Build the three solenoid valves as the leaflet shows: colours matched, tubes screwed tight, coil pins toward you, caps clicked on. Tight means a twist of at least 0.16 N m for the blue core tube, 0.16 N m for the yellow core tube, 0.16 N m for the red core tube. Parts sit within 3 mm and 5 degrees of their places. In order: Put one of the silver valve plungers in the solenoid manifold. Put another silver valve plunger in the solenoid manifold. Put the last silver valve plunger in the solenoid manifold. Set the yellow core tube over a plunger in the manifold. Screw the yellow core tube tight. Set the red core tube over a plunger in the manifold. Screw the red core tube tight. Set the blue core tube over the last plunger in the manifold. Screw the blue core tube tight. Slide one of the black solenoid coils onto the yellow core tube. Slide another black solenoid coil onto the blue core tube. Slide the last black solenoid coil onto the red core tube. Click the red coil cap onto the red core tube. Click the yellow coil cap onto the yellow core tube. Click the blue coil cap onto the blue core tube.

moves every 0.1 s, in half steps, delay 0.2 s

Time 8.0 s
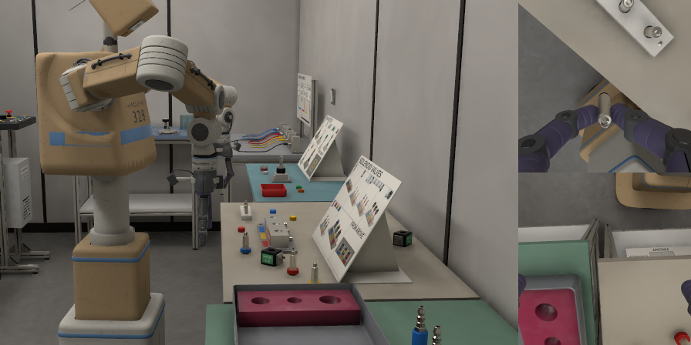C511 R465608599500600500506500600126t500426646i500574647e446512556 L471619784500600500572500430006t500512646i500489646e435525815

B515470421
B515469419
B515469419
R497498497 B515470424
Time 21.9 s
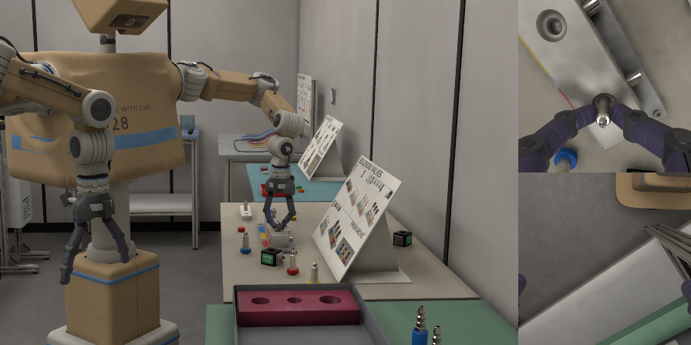C511 R420608542500600500557500582126t500426646i500574647e382511516 L513632710498600501591503458009t500512646i500487647e498535751

L497458500t500513500i500488500
L496444505t500508500i500492500
L495440512500498500500
L488452532
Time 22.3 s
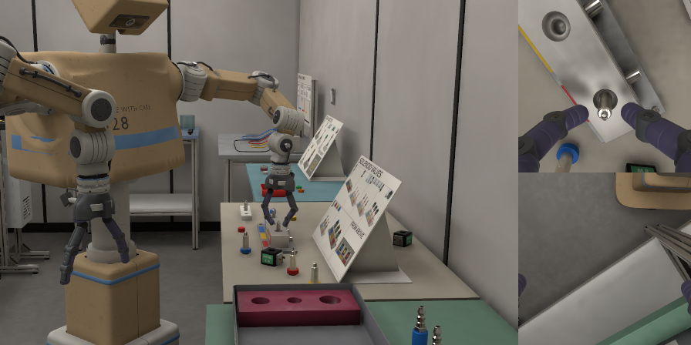C511 R420608542500600500557500582126t500426646i500574647e382511516 L513627710498600501591502458034t500526646i500475647e497532753

L482466554500496500500
L477476575500494500500
L471480594500494500500e422468556
L468484604500494500500
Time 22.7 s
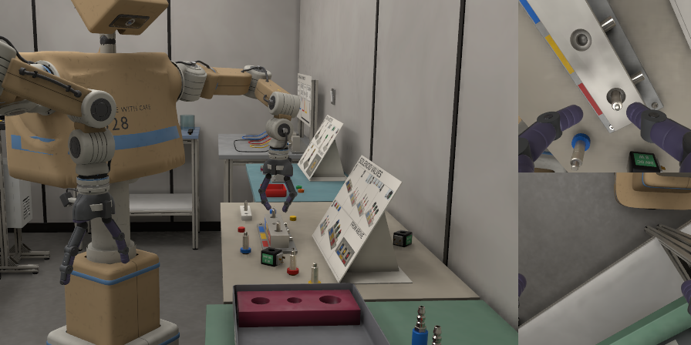C511 R420608542500600500557500582126t500426646i500574647e382511516 L510618718498600501592502460036t500527646i500474647e487526761

L466486609500494500500
L465488610500494500500
L467490614500494497500
L466494616500494497500
